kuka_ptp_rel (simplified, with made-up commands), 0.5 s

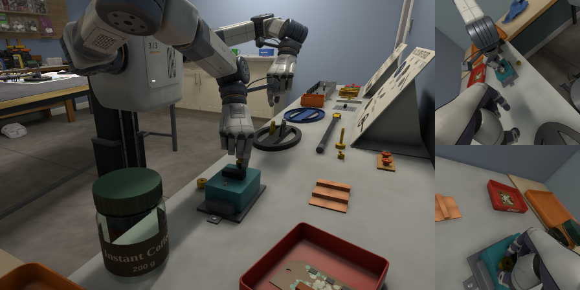R joints 109 26 -121 119 75 -94 150, 472 -156 77, 0 0 -100, 52 -85 0, 14, tips 15 27 124, 15 67 126, 6 45 62, -10 42 56, -22 42 51. L joints 111 52 -108 111 -55 54 138, 458 118 173, 0 0 -100, 0 100 0, 21, tips 15 -22 124, 15 -72 125, 7 -43 74, -10 -41 66, -21 -39 60. Torso joints 731. Camera 708 -724 354, -44 82 -35, 88 47 -1

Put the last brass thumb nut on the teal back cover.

R: PTP_REL {A1 0.12, A2 0.06, A3 0.09, A4 0.02, A5 0.11, A6 -0.06, A7 -0.09}
R: GRIP(21.0)
R: SET_thumb({thumb_x -0.3, thumb_y -4.7, thumb_z 0.1})
R: SET_index({index_x -0.1, index_y 3.2, index_z 0.1})
R: SET_middle({middle_x 0.0, middle_y -1.1, middle_z 10.3})
R: SET_ring({ring_x 0.2, ring_y -1.0, ring_z 8.2})
R: SET_little({little_x 0.7, little_y -2.8, little_z 7.0})
L: PTP_REL {A1 0.02, A2 -0.03, A3 -0.01, A4 0.02, A5 -0.02, A6 -0.02, A7 0.05}
L: GRIP(21.3)
